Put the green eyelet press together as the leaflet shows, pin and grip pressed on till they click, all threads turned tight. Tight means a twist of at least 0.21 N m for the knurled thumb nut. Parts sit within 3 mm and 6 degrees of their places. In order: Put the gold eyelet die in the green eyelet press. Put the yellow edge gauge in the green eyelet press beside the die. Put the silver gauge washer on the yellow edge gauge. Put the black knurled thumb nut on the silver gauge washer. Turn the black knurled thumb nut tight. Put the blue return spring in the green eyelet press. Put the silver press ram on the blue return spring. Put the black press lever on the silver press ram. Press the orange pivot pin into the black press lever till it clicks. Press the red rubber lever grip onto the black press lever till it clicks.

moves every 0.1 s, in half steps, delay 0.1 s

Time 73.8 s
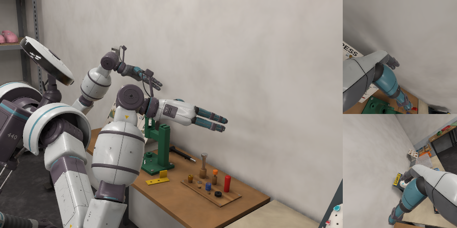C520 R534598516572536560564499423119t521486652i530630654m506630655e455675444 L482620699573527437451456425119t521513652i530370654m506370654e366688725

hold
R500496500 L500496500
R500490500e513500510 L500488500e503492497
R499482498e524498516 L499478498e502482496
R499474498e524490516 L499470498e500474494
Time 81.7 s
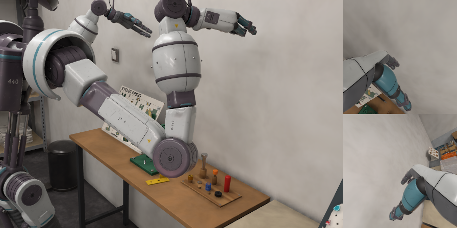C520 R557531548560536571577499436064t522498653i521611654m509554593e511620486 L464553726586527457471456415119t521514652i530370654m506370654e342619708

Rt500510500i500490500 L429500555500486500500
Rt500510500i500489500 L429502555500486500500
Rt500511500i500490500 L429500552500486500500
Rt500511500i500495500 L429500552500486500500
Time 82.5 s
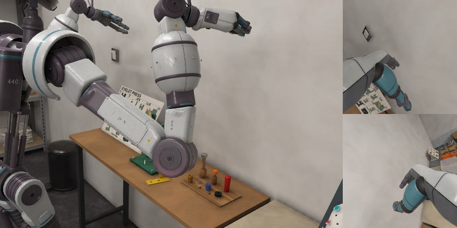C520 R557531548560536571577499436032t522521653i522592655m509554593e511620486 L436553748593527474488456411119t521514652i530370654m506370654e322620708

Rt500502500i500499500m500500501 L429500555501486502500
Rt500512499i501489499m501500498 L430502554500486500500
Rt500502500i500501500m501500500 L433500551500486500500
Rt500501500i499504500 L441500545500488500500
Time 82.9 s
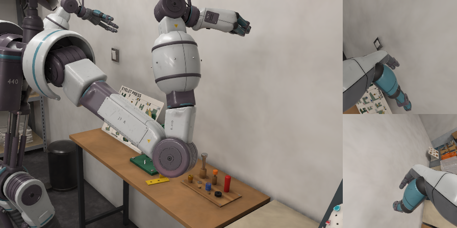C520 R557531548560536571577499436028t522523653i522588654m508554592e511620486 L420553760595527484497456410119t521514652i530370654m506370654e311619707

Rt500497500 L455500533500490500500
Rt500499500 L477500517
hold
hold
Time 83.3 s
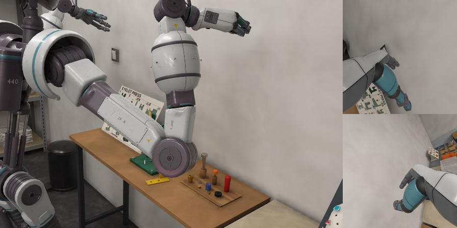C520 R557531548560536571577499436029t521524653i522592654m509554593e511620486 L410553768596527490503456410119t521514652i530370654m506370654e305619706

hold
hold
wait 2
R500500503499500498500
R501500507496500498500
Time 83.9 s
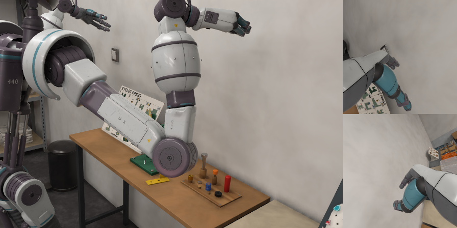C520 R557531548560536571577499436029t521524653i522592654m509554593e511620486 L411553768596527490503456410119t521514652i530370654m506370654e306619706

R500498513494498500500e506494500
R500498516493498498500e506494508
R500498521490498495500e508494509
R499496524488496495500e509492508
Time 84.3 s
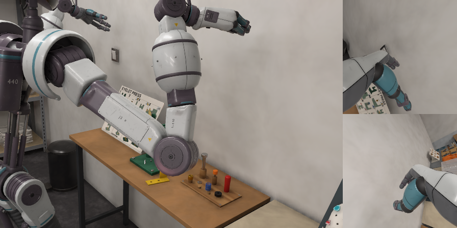C520 R557531550560538570577496437029t521524653i522592654m509554593e511619486 L411552768596527490503456410119t521514652i530370654m506370654e306619706

R499496530488496495500e511488507
R499494533486496493500e511486507
R498498535482496491500e512486508
R498496538479494491500e513484510
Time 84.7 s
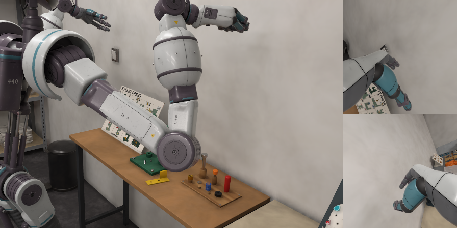C520 R557531557560543568578485440029t521524653i522592654m509554593e514616488 L411553768596527490503456410119t521514652i530370654m506370654e306619706

R496496542479494491500e513482510
R495494544478494490500e515480511
R495498546477494488500e513482512
R493498548474494488500e515480511
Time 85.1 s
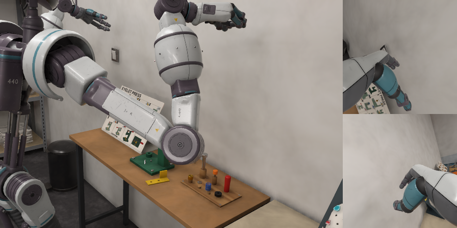C520 R556530565561549562579470447029t521524653i522592654m509554593e517611490 L411553768596527490503456410119t521514652i530370654m506370654e306619706

R493496548471496485500e515474511
R493500550470496486500e516476510
R491502552469494485500e513474510
R490502550467494483500e512474508
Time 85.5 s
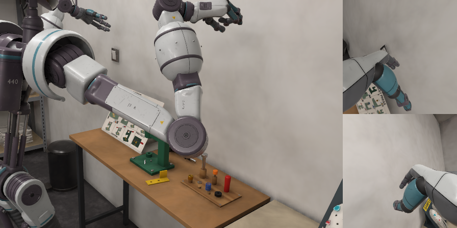C520 R555530575564556553576451458029t521524653i522592654m509554593e521605492 L411553768596527490503456410119t521514652i530370654m506370654e306619706

R490504547466494484500e513474510
R490504547465496483500e513472510
R489506546463496481500e511470507
R491510545460498481500e511470504
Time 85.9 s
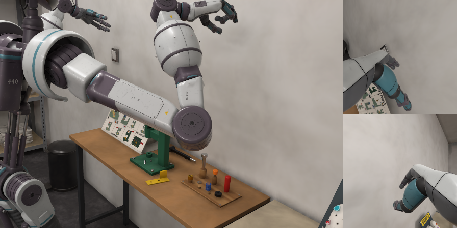C520 R554531584569559541571435473029t521524653i522592654m509554593e523600493 L411553768596527490503456410119t521514652i530370654m506370654e306619706

R489514543460498481500e511470504
R489512540459498479500e508470501
R491514536458498481500e507470499
R492514531458500481500e506466495
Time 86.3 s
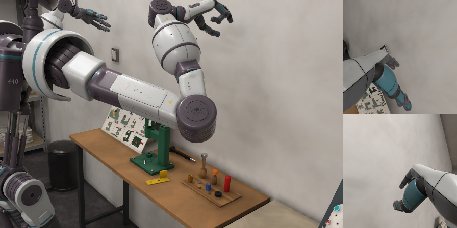C520 R552534593579558521559420499029t521524653i522592654m509554593e525590493 L411553768596527490503456410119t521514652i530370654m506370654e306618706

R493522526456500479500e502472496
R494520524458502478500e501468489
R495522522459502479500e500464487
R498520520461502478500e497460481
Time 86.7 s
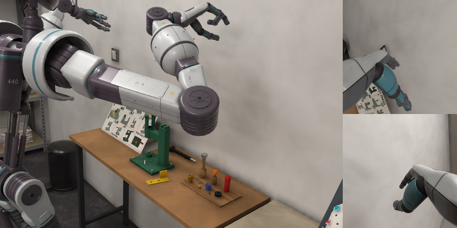C520 R551537597586550504548415521029t521524653i522592654m509554593e526585493 L411553768596527490503456410119t521514652i530370654m506370654e306619706

R502522521464498478500e493462477
R504520523469496479500e492462472
R507520523476492481500e487456466 L500498500
R509524524482488481500e482456463
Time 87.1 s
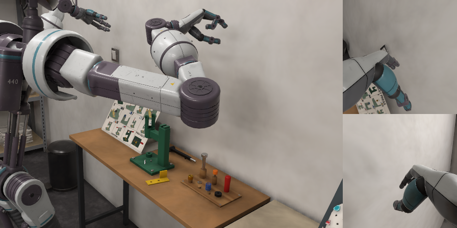C520 R551541601593535492535417544029t521524653i522592654m509554593e525578489 L411553768596527490503456410119t521514652i530370654m506370654e306619706

R512530524485486482500e480456457
R512536521487484485500e478458456
R514540517487482488500
R513554512485482492500
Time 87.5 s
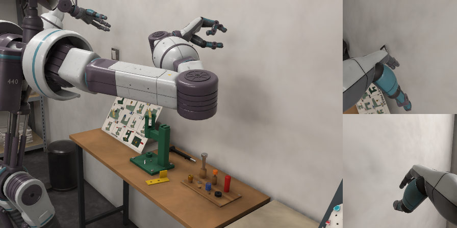C520 R554546606598521496519420557029t521524653i522592654m509554593e522570482 L411552768596527490503456410119t521514652i530370654m506370654e306619706

R513560510485482494500
R512574508482482497500e478482464
R511588509480484501500e481494469
R507604515475482505500e484500474
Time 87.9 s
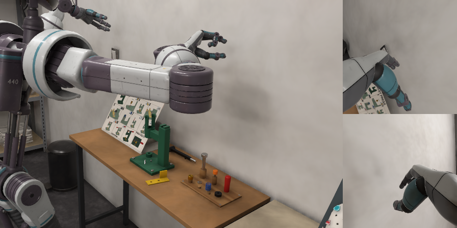C520 R556559609599516507507427568029t521524653i522592654m509554593e516564472 L411552768596527490503456410119t521514652i530370654m506370654e306619706

R504618517472482508500e489502481
R499616517474482509500e493508485
R493616514475482511500e494510490
R486616512475482511500e496508493
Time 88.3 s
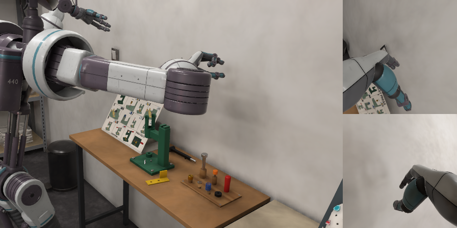C520 R557581612597521514502440580029t521524653i522592654m509554593e515566470 L411553768596527490503456410119t521514652i530370654m506370654e306619706

R482616507475482511500e498508494
R480614504476482512500e498510494
R476610499478482514500e498510494
R472608495479482512500e496506493
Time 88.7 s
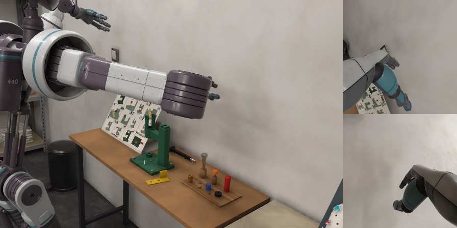C520 R553607614593531521494456589029t521524653i522592654m509554593e514568469 L411553768596527490503456410119t521514652i530370654m506370654e306619706

R471602490481484511500e498508494
R468602487479484512500e496510495 Le496496501
R467596489481484511500e497508497
R467584486483484511500e498506494
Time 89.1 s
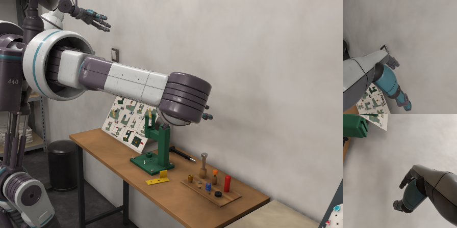C520 R547630613587542526487469594029t521524653i522592654m509554593e514570468 L411553768596527490503455411119t521514652i530370654m506370654e305619706

R463590481482486513500e496510495 L500506500498500501500e503506500
R465578483485486510500e495508494 Le499498498
R465568483486486509500e495504497 L500494500
R465572477486488512500e496504498
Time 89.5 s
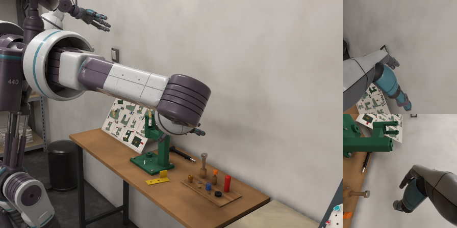C520 R539648610581551530478479595029t521524653i522592654m509554593e513572468 L411552768596527490503456410119t521514652i530370654m506370654e305618706

R466564479488488510500e496504495
R469554482489490509500e495504497 L500498500
R472550482489490509500e497504497
R473544484491490508500e497502497
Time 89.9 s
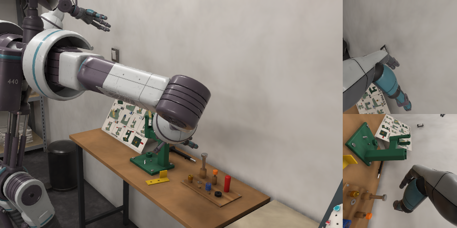C520 R531663605574560531471487595029t521524653i522592654m509554593e513573467 L411553768596527490504455411119t521514652i530370654m506370654e305618706

R475540482492492506500e496502498
R479532484494494505500e497504497
R483526489494494505500e497504500
R485524489494496505500
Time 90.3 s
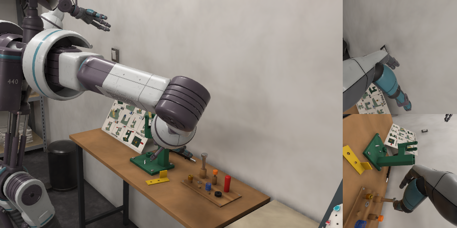C520 R526670602570564532466490594029t521524653i522592654m509554593e512573467 L411552768596527490503456410119t521514652i530370654m506370654e305618706

R489514493497498503500
R492512494497498503500
R495508497
hold
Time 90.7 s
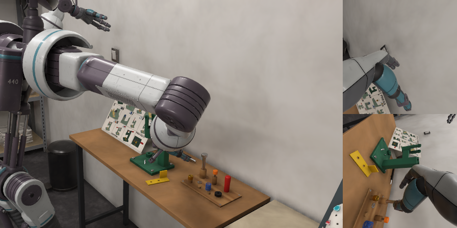C520 R523675600568566532464492593029t521524653i522592654m509554593e512574467 L411553768596527490504455411119t521514652i530370654m506370654e305618706

hold
R501504502
R505522506500508500500
R510542512500518500500
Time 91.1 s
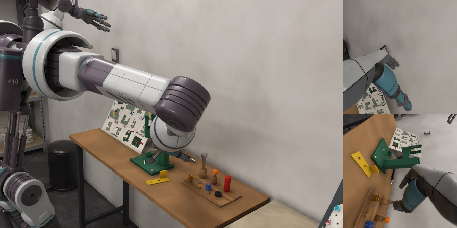C520 R523676600568567531465492593029t521524653i522592654m509554593e514574469 L411553768596527490504455411119t521514652i530370654m506370654e305618706

R514564520500526500500
R517578523500530500500
R518572519500522500500
R516554510e521528553
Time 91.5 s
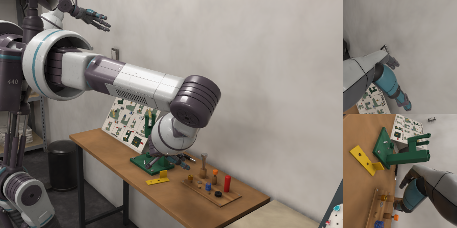C520 R526687603571567521480491598029t521524653i522592654m509554593e524577485 L411553768596527490504455411119t521514652i530370654m506370654e305618706

R508528501
hold
R499500498
hold
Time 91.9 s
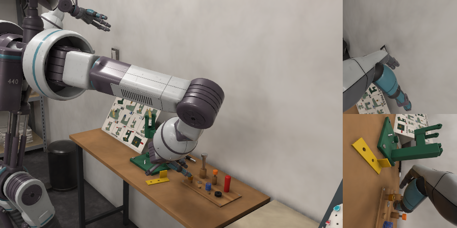C520 R529695604572567518484491598029t521524653i522592654m509554593e526580492 L411552768596527490504455411119t521514652i530370654m506370654e305618706

hold
hold
hold
hold
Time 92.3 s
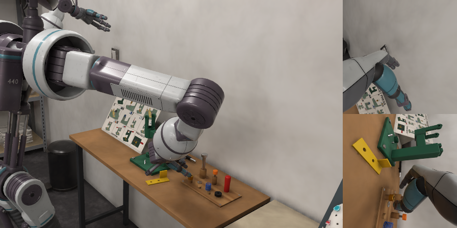C520 R529695604572567518484492598029t521524653i522592654m509554593e526580492 L411553768596527490504455411119t521514652i530370654m506370654e305618706

hold
hold
R502508496500502500500t500504500i500497500
R505514490t500505500i501496500
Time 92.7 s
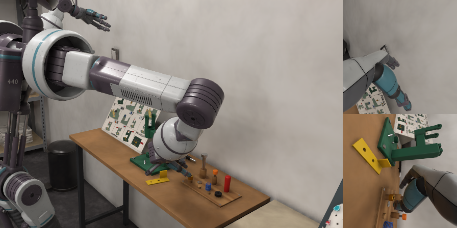C520 R528695604572567518484492598029t521524653i522592654m509554593e526580492 L411553768596527490504455411119t521514652i530370654m506370654e305618706

R511522491499502498500t500505500i501496500e499512498
R516526494499502498500t499500500i500500501e497520500
R516530497t500505499i500495499m499500499e500520506
R514524501t500499500i500499500m499500500e501514507
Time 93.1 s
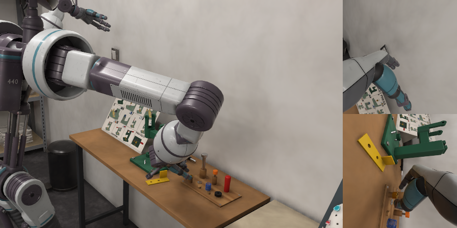C520 R531700602573566516486492599023t521528653i522589655m509554593e526584493 L411553768596527490504455411119t521514652i530370654m506370654e305618706

R508512504t500502500i500496499
R501504502t501508499i501491499m500500497
Rt500499500i500501500m500500501
Rt500505499i500496499m500500499
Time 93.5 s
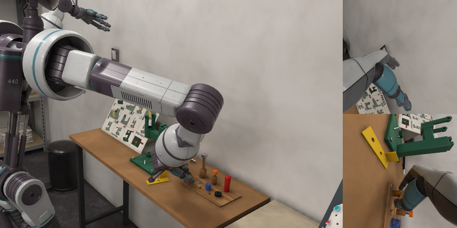C520 R533702603573566516485492599014t522534652i523581654m508554591e526585494 L411553768596527490504455411119t521514652i530370654m506370654e305618706

Rt499496501i499505501m500500502
Rt500498501i500502501
R500500500498500501500t500501501i500499501
R500500500500500503500t500505500i500496500
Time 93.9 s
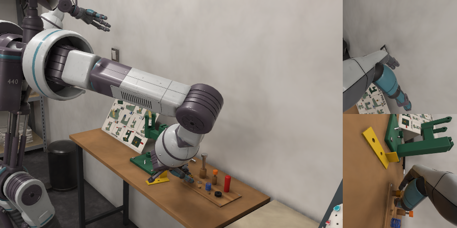C520 R533702602573567516485493599017t521532653i523585655m508554593e526585493 L411553768596527490504455411119t521514652i530370654m506370654e305618706

Rt500505500i500495500
Rt500505500i501495500
Rt500504500i501495500
Rt500504500i500499500
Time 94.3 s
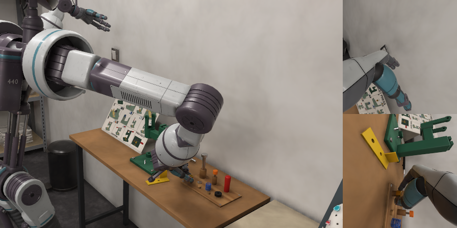C520 R533702603572567516485492599009t522538653i523580655m508554593e526585493 L411553768596527490504455411119t521514652i530370654m506370654e305618706

Rt500499500i500498500
Rt500507498i501490497m500500498
Rt501516495i503481494m500499496
R500500500499500498500t502523492i504476491
Ri504477492m500500496
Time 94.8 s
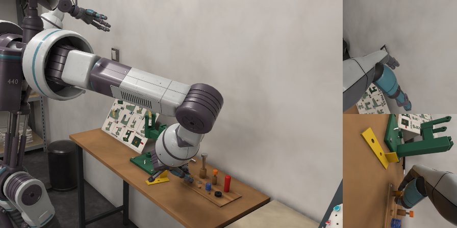C520 R532702603572567516485492599006t521539653i523578655m508554591e526585493 L411553768596527490504455411119t521514652i530370654m506370654e305618706

Rm500500496
Rm500500496
Rm500500496
R502496499
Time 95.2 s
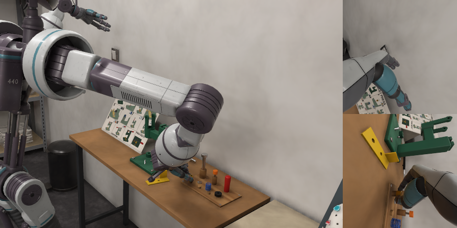C520 R532702603573567516485493599005t521540653i524578655m508554586e526585493 L411553768596527490504455411119t521514652i530370654m506370654e305618706

R502482499m500500496
R497466500
R478454505503496500500m500501497
R456452513503488500500
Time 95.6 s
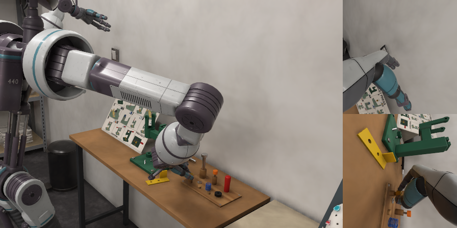C520 R532699603573567516485493599005t521540653i524578655m509554581e526583491 L411553768596527490504455411119t521514652i530370654m506370654e305618706

R430464525501480502500
R411478534503472503500t503521493m500501499
R403486543504466502500
R405486549504464502500e512506527
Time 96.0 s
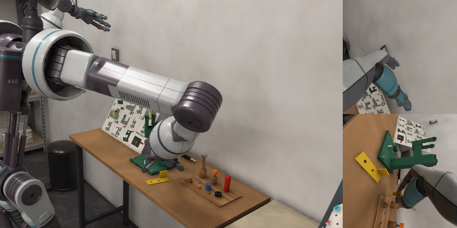C520 R518691608569567526472491596006t521540653i524578655m509555579e525582489 L411553768596527490504455411119t521514652i530370654m506370654e305618706

R410490558504464502500
R415494567501466502500
R420504573500472500500
R425506579499478498500e527528597
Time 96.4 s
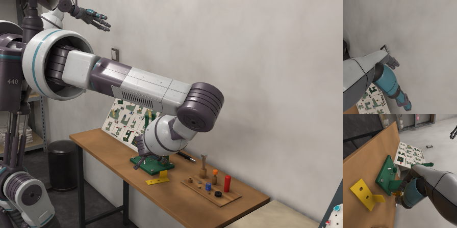C520 R497689622559567545447489584006t521540653i524578655m509556579e529587501 L411553768596527490504455411119t521514652i530370654m506370654e305618706

R426508583499484498500e526530614
R426508586497490497500e521534621
R423508583496494498500e512536626
R430506578e505532621
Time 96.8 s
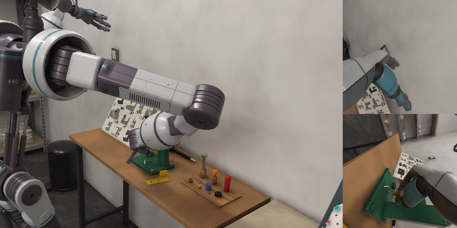C520 R483691638555567550439491579006t521540653i524578655m509556579e533592520 L411553768596527490504455411119t521514652i530370654m506370654e305618706

R469506568e502518590
R511510556
R533510543500500500500
R536506530
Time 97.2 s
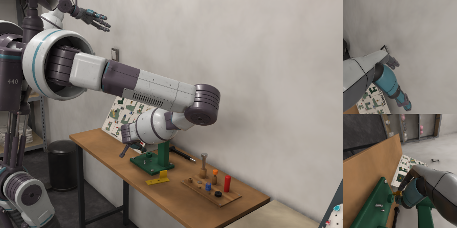C520 R475693653555567550438492578006t521540653i524578655m509556579e533596540 L411553768596527490504455411119t521514652i530370654m506370654e305618706

R521504516
hold
hold
hold
